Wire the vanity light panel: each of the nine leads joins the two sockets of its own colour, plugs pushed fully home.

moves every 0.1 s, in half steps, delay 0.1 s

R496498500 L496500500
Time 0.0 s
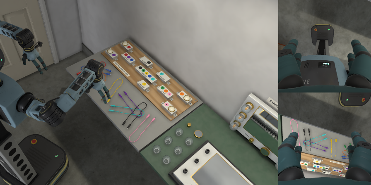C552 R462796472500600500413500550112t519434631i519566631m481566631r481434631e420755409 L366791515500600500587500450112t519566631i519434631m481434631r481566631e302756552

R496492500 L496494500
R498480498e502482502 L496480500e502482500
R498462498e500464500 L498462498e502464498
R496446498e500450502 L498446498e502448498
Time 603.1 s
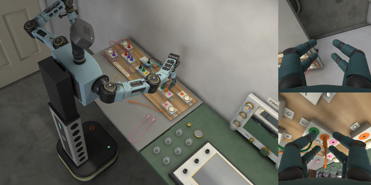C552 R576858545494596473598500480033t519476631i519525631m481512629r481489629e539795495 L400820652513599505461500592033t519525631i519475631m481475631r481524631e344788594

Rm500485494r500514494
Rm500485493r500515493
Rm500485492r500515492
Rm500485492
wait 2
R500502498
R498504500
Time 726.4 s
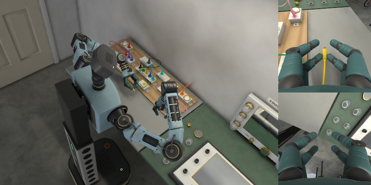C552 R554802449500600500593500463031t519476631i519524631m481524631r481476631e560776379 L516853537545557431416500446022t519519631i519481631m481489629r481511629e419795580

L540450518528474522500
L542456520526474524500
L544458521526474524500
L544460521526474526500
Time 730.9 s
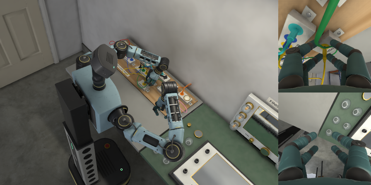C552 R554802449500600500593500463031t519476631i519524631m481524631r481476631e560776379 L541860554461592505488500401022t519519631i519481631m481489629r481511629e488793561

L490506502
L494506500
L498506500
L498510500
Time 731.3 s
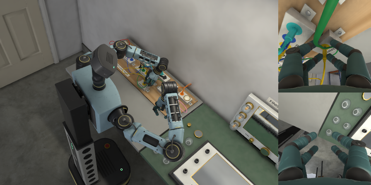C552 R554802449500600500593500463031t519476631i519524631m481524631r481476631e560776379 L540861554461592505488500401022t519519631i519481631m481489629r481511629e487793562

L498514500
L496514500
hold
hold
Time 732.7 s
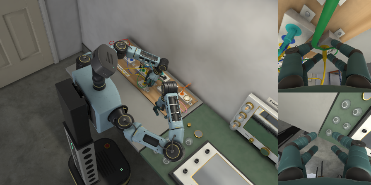C552 R554802449500600500593500463031t519476631i519524631m481524631r481476631e560776379 L541861554462592505488500401025t519521631i519480631m481487629r481514629e487793562

L492478502498500484500
L494486502498500488500m500495501r500504501
L496492500i500499500m500496501r500504501
Lm500496501r500504501
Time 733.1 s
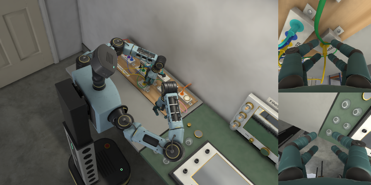C552 R554802449500600500593500463031t519476631i519524631m481524631r481476631e560776379 L540858554470595504487500401025t519521631i519480631m481483630r481517630e482791567

Lr500504501
hold
hold
L498502500m500499500
hold
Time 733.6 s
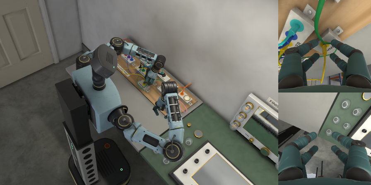C552 R554802449500600500593500463031t519476631i519524631m481524631r481476631e560776379 L540858554471596504488500401026t519521631i519479631m481480631r481521631e482791567

L498504500
hold
hold
hold
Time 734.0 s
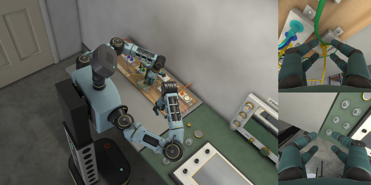C552 R554802449500600500593500463031t519476631i519524631m481524631r481476631e560776379 L540859554471596504488500401026t519521631i519479631m481479631r481521631e482792567

Lm500508500r500492500
Lm500517494r500484495
Lm500517494r500483494
Lm500517493r500484493
Lm500514494r500485494
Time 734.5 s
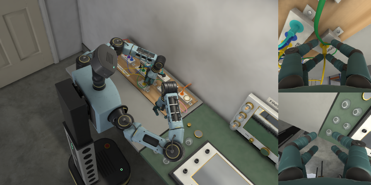C552 R554802449500600500593500463031t519476631i519524631m481524631r481476631e560776379 L540859554471596504488500401026t519521631i519479631m481491628r481509628e482792567

Lm500515492r500484492
hold
Lm500515492
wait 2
L498502500
L498504500
L498510500
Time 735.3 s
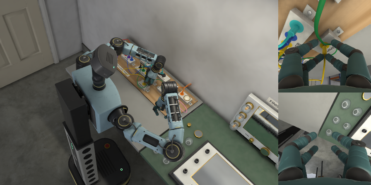C552 R554802449500600500593500463031t519476631i519524631m481524631r481476631e560776379 L540859554471596504488500401026t519521631i519479631m481492628r481509628e482792567

L498518500e504502496
L496524500
L496528502
L496530502
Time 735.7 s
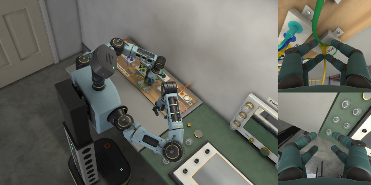C552 R554802449500600500593500463031t519476631i519524631m481524631r481476631e560776379 L540860554470595504488500401026t519521631i519479631m481492627r481509627e483792567

L496530504
L496528502
L496528502
hold
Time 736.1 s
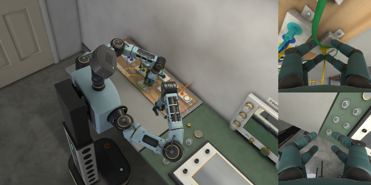C552 R554802449500600500593500463031t519476631i519524631m481524631r481476631e560776379 L540861554470595504488500401026t519521631i519479631m481491626r481508626e483792566

hold
L496512502
L496498502
L496488502
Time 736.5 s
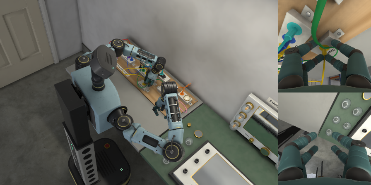C552 R554802449500600500593500463031t519476631i519524631m481524631r481476631e560776379 L540861554469595504487500401026t519521631i519479631m481491626r481508626e484792566

L496480502
L496482500r500484492
hold
hold
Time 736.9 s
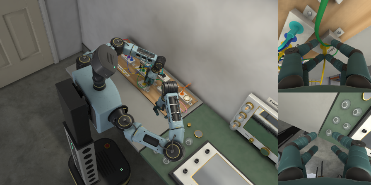C552 R555802449500600500593500463031t519476631i519524631m481524631r481476631e560777379 L540859554471596504488500401026t519521631i519479631m481492628r481508628e482792567

hold
hold
hold
hold
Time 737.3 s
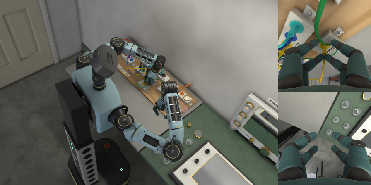C552 R554802449500600500593500463031t519476631i519524631m481524631r481476631e560776379 L540859554471596504488500401026t519521631i519479631m481492628r481507627e482791568

hold
L496494500
L496492498
hold
hold
